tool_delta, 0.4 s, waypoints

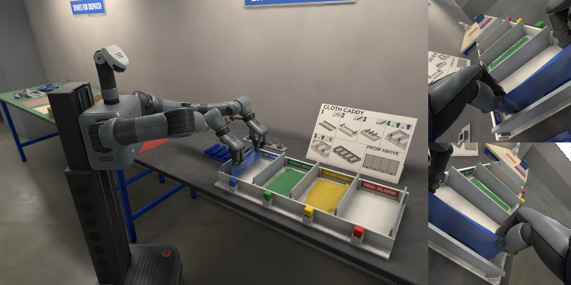R 77 618 1108, -1 100 0, 79 0 -61, 0, tips 14 44 122, 24 54 126, 6 58 124, -13 50 121. L 190 618 1250, 0 100 -1, -77 0 63, 0, tips 15 -41 122, 24 -53 126, 6 -58 123, -13 -48 121. Base. Camera 728, -2 43 90, 100 4 0

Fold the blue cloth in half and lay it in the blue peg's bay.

R500509511499501500500t508528485i498477489m500492496r500500500 L499491512502500500500t506470485i498524489m500507497r500500500 B500500500
